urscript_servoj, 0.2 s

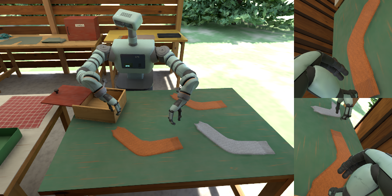R joints 88 31 -38 58 110 -92 9, 662 -41 132, -12 8 -99, 52 85 0, 29, tips 13 18 104, 18 60 105, 4 60 105. L joints 73 50 -25 67 97 -88 -11, 703 279 115, 18 15 -97, -62 78 0, 30, tips 13 -18 104, 18 -61 105, 4 -61 105. Torso joints 151. Base. Camera 1344 153 670, -84 -3 -55, -4 100 0
servoj([1.5405, 0.5462, -0.6577, 1.0143, 1.9189, -1.6056, 0.1521]) # right
rq_move(163) # right
set_thumb([0.013, 0.018, 0.104]) # right
set_index([0.018, 0.060, 0.105]) # right
set_middle([0.004, 0.060, 0.105]) # right
servoj([1.2779, 0.8749, -0.4345, 1.1647, 1.6862, -1.5416, -0.1928]) # left
rq_move(159) # left
set_thumb([0.013, -0.018, 0.104]) # left
set_index([0.018, -0.061, 0.105]) # left
set_middle([0.004, -0.061, 0.105]) # left
set_torso([0.151])
set_base([0.000, 0.000, 0.0000])

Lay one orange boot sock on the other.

servoj([1.5149, 0.5176, -0.6561, 0.9699, 1.8914, -1.5713, 0.0872]) # right
rq_move(161) # right
servoj([1.2722, 0.8425, -0.4343, 1.0998, 1.6558, -1.4983, -0.2581]) # left
rq_move(158) # left
set_thumb([0.013, -0.017, 0.104]) # left
